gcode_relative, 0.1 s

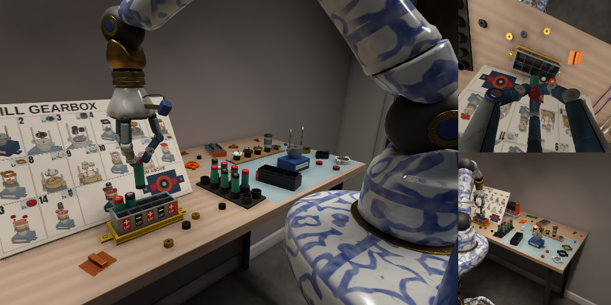R 437 344 157, 1 -1 -100, 1 100 -1, 15, tips 0 -16 146, 13 7 146, -14 8 146. Base. Camera -84 436 332, 81 -50 -30, -52 -85 2

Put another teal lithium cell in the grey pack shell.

G91 G1 X-0.7 Y-0.6 Z-5.0 A0.0 B0.0 C0.0 S0.2
